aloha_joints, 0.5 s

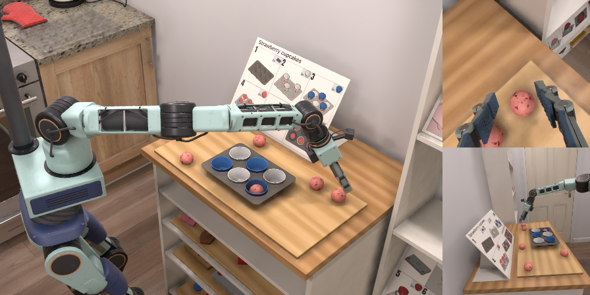R joints 49 75 61 50 -63 52 -172, 753 -343 91, 46 -10 -88, -22 -98 0, 59. Torso joints 391. Camera -115 -1353 1180, 34 72 -60, 90 -43 -1
[0.858, 1.304, 1.068, 0.867, -1.102, 0.902, -3.006, 0.43, 0.391]

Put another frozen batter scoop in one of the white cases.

[0.871, 1.346, 1.073, 0.890, -1.154, 0.861, -2.981, 0.43, 0.390]
